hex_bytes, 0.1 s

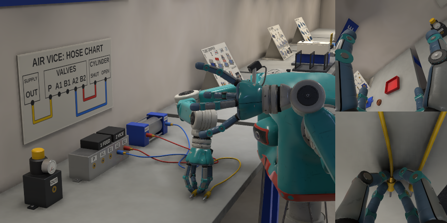R 88 608 1457, -10 97 -22, 38 -17 -91, 13, tips 0 -12 123, 13 0 123, 0 15 124, -16 0 123. L 72 239 1047, -97 7 24, 25 4 97, 126, tips 0 73 123, 73 0 123, 0 -73 123, -73 0 123. Base. Camera 623, 0 24 97, 100 0 0

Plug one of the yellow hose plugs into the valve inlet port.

7FE7F978A800800800FFF8007FB7F27F28007EE8007F37F0800800800800800800800800800000800800800800800800800800800800800800800800800
